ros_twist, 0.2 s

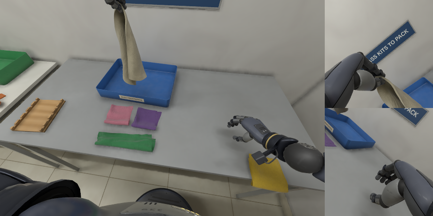R 432 -235 149, 28 21 -94, 87 35 34, 36, tips 15 22 125, 21 72 125, 4 72 125, -13 73 122, -28 75 109. L 605 233 512, 55 -10 -83, -82 15 -56, 0, tips 16 -40 125, 23 -53 126, 4 -51 125, -13 -46 121, -28 -49 109. Base. Head 10 52. Camera 124 13 642, 60 11 -79, 17 -98 0

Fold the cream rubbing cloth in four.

right_twist: {linear: {x: 0.000, y: 0.000, z: 0.000}, angular: {x: 0.00, y: 0.00, z: 0.00}}
right_gripper: {position: 0.035}
right_thumb: {thumb_x: 0.000, thumb_y: 0.000, thumb_z: 0.000}
right_index: {index_x: 0.000, index_y: 0.000, index_z: 0.000}
right_middle: {middle_x: 0.000, middle_y: 0.000, middle_z: 0.000}
right_ring: {ring_x: 0.000, ring_y: 0.000, ring_z: 0.000}
right_little: {little_x: 0.000, little_y: 0.000, little_z: 0.000}
left_twist: {linear: {x: -0.063, y: 0.239, z: 0.093}, angular: {x: -0.01, y: 0.01, z: 0.45}}
left_gripper: {position: 0.000}
left_thumb: {thumb_x: 0.000, thumb_y: 0.000, thumb_z: 0.000}
left_index: {index_x: 0.000, index_y: 0.000, index_z: 0.000}
left_middle: {middle_x: 0.000, middle_y: 0.000, middle_z: 0.000}
left_ring: {ring_x: 0.000, ring_y: 0.000, ring_z: 0.000}
left_little: {little_x: 0.000, little_y: 0.000, little_z: 0.000}
cmd_vel: {linear: {x: 0.000, y: 0.000}, angular: {z: 0.00}}
head: {pan: 0.00, tilt: 0.00}
